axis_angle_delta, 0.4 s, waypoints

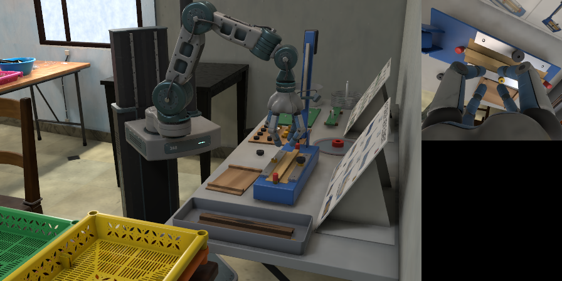R 461 251 130, 1 0 -100, 29 -96 0, 41, tips 0 -30 157, 29 0 157, 0 30 157, -29 0 157. Base. Camera 1571 -578 613, -84 43 -33, 46 89 -2

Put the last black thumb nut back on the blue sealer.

position: -6.7 0.2 -0.5; rotation: 0.00 0.01 1.00 49.1; gripper: 4.1; thumb: 0.0 0.0 0.0; index: 0.0 0.0 0.0; ring: 0.0 0.0 0.0
base: 0.0 0.0 0.0
